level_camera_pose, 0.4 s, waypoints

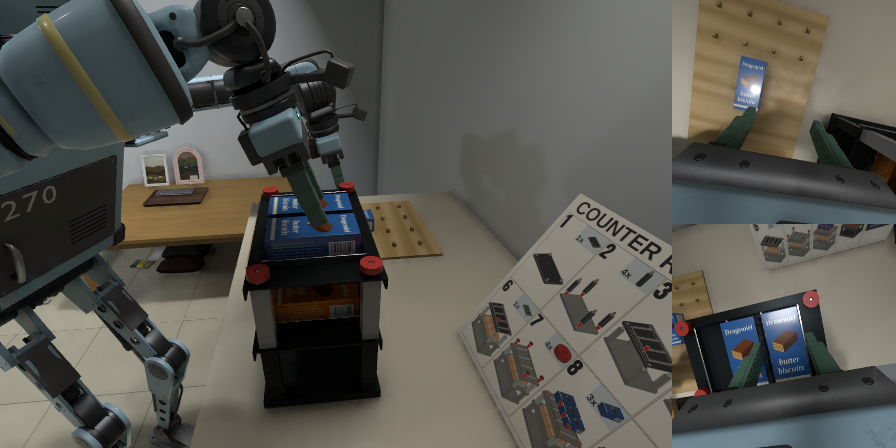R -30 193 403, 34 94 4, 11 0 -99, 58. L 3 312 760, 25 97 3, 10 0 -99, 77. Base. Camera 1307, -1 48 88, 100 2 0
R492548351534594504511500401058 L501578440525597503510500401077 B500500500

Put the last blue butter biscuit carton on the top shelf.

L509603461519598502510500400077
